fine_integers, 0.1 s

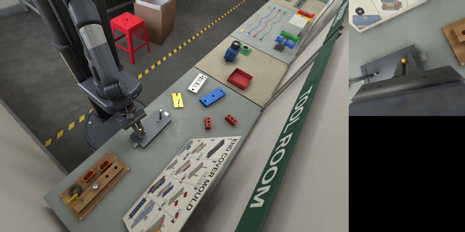R 451 -125 52, 56 -7 -82, -12 -99 1, 9. Base. Camera 711 -314 721, -26 46 -85, 78 62 9
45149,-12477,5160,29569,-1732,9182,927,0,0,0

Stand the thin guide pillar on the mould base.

45161,-12466,5138,29574,-1734,9186,2227,2,-15,3
